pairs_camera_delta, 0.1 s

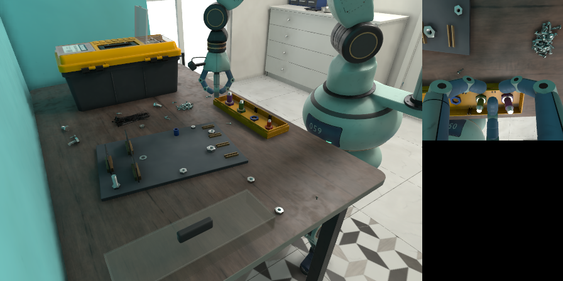R 19 -159 958, 1 85 53, 1 -53 85, 23, tips 0 -19 132, 17 10 133, -17 10 132. Base. Camera 453, -1 -85 -53

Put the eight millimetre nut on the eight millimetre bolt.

position x=-28 y=+25 z=-37 rotation rx=-0.1 ry=-5.9 rz=-3.7 thumb thumb_x=+0 thumb_y=+1 thumb_z=+0 index index_x=+0 index_y=+0 index_z=+0 middle middle_x=+0 middle_y=-1 middle_z=+0 | base forward=+0 left=+0 turn_left=+0.0
